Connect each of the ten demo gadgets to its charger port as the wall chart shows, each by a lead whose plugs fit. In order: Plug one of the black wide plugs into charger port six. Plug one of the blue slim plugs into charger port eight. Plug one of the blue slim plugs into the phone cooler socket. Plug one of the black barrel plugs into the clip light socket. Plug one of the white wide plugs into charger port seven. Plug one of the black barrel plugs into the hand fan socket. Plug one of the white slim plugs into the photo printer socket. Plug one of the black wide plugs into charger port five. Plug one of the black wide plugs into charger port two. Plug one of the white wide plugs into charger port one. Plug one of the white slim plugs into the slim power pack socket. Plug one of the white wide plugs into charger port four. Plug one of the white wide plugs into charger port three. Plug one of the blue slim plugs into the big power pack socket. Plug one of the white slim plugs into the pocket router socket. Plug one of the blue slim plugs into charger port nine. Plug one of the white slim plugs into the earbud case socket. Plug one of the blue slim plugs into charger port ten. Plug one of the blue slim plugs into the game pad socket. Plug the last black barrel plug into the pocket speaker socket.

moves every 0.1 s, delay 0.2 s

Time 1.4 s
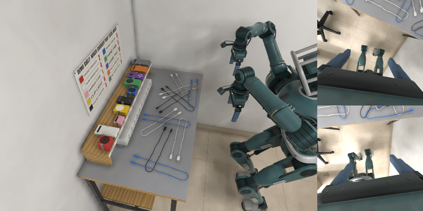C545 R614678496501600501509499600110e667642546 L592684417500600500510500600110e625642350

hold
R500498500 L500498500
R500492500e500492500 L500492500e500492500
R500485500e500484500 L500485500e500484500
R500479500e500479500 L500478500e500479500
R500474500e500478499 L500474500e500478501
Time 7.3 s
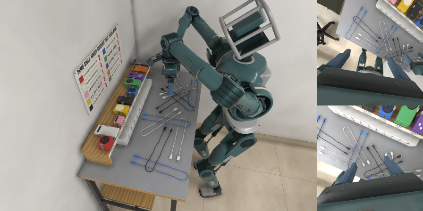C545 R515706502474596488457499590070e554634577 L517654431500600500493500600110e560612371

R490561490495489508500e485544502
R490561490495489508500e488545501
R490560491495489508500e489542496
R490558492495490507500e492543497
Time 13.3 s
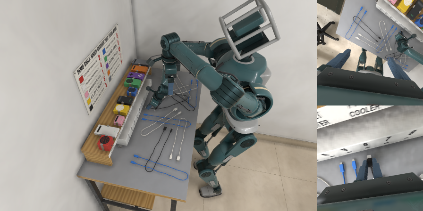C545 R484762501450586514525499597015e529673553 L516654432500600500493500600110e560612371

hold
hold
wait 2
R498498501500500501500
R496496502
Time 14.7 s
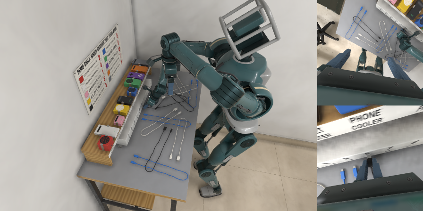C545 R480761502450585513524499597015e529672554 L517654432500600500493500600110e560612371

R489500503
R489500503
R490500503
hold
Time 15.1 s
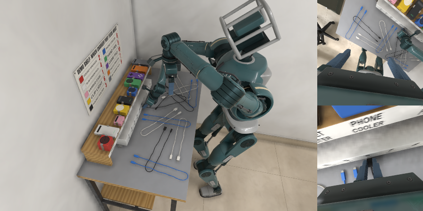C545 R478761503450586513524499597015e529672553 L517654432500600500493500600110e560612371

hold
R498500501
R502500500
R503500499
hold
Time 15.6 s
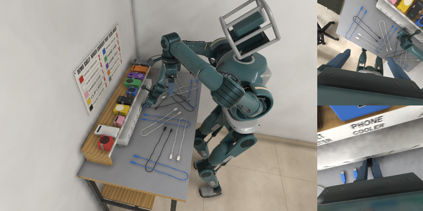C545 R478761503450586513524500597015e529672554 L516654432500600500493500600110e559612371

hold
R500499500500500500500
hold
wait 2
R501499500500500500513
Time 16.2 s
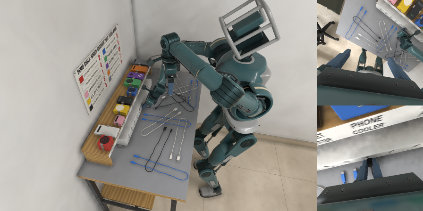C545 R478761503449585513524500597015e529672554 L516654432500600500493500600110e560612371

hold
hold
hold
hold
hold
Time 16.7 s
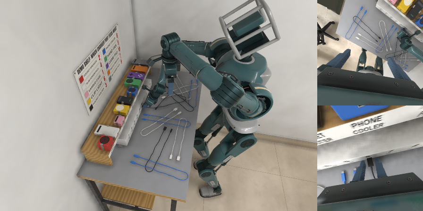C545 R478761503449585513524500597028e529672554 L516654432500600500493500600110e560612371

R507487496
R514473490
R513471477500499499500
R507482467499497498500
R502499466499497498500
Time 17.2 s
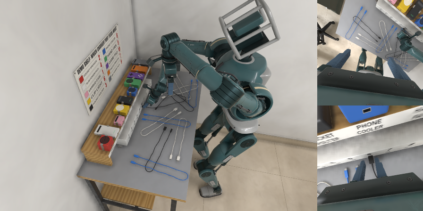C545 R482753500449585513524500597028e528668554 L516654432500600500493500600110e559612371

R500514475500498498500
R500524486
R500525495
R500516500
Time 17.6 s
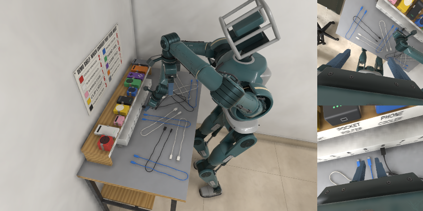C545 R483755488451587511521499598028e525671545 L516654432500600500493500600110e560612371

hold
hold
R501501500
hold
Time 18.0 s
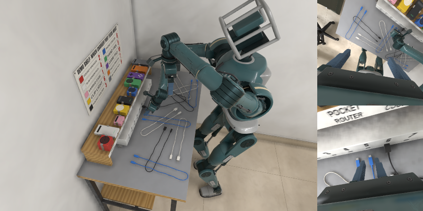C545 R483760487451587511521500598028e525674544 L516654432500600500493500600110e560612371

hold
hold
R500504501500499500500
R499508501499499500500
R499510501
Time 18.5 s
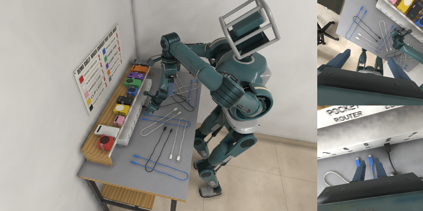C545 R483761487451587510520500598028e525674544 L516654432500600500493500600110e560612371

R499509500
R500507500500499500500
R501505500
R500504500
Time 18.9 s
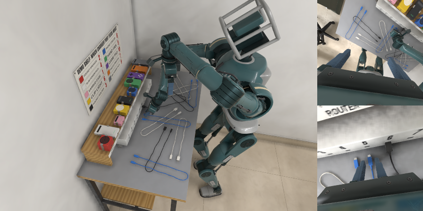C545 R482765487451587509519500598028e526676544 L516654432500600500493500600110e560612371

R500504500
hold
hold
R500503500500500499472
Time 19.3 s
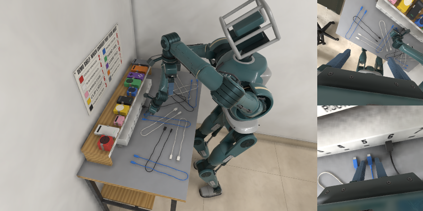C545 R483765487451586509519500598028e526677543 L517654432500600500493500600110e560612371

hold
hold
hold
hold
hold
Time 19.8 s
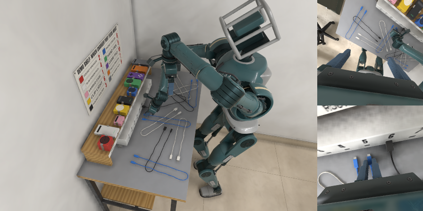C545 R483765487451587509519500598012e526677543 L517654432500600500493500600110e560612371

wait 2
R500487501
R500469501
R504451500
R510445501
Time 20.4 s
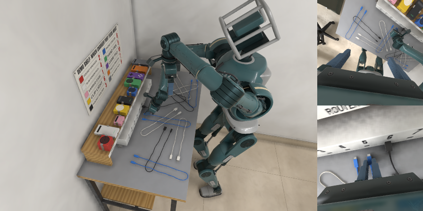C545 R483759487451587509519500598012e526673545 L516654432500600500493500600110e560612371

R513441501e504463514 Le500500500
R515439502500501500500e506462514
R516438502e508465513
R517439503e510466513
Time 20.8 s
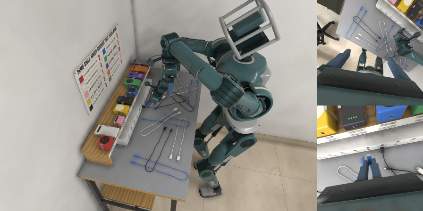C545 R488735488451587509519500598012e527658552 L516654432500600500493500600110e559612371

R518442507500500500500
R518451513
R514482529500501500500
R510512545501502501500
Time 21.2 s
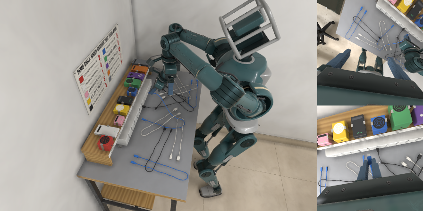C545 R496712491451587509519500598012e533646559 L516654431500600500493500600110e559612371

R508523556501502502500
R508521556501503502500
R507531544
R505548529e514521515
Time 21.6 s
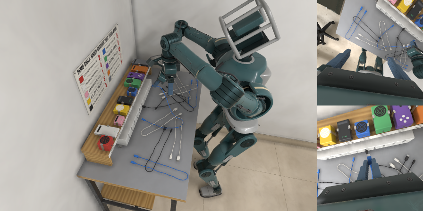C545 R499718512449585511522500598012e546651576 L516654432500600500493500600110e559612371

R503559520e503522504
R502560515
R501557514500500501500
R498553512
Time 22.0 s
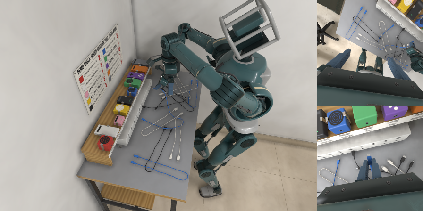C545 R501740522449585512523500597011e549661580 L516654431500600500493500600110e560612371

R490542510500500500500
R481530508
R477518507
R478511506
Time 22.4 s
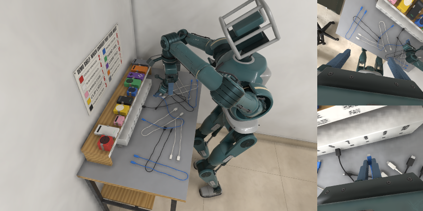C545 R497759526449585512523500597011e547669578 L516654432500600500493500600110e560612371

R486505503
hold
hold
hold
